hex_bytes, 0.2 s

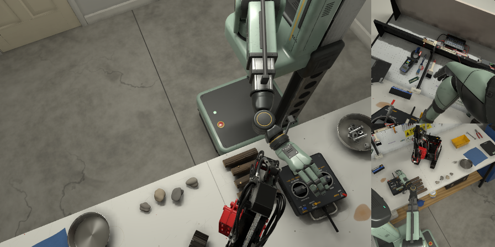R 317 877 198, 50 63 -60, 20 -76 -62, 96, tips 15 -12 123, 21 106 124, 4 106 125, -13 107 122. Camera 1926, -8 90 42, 100 9 0

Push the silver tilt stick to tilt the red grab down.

7AE8199007E27F9806000800800800800800800800800800800800800
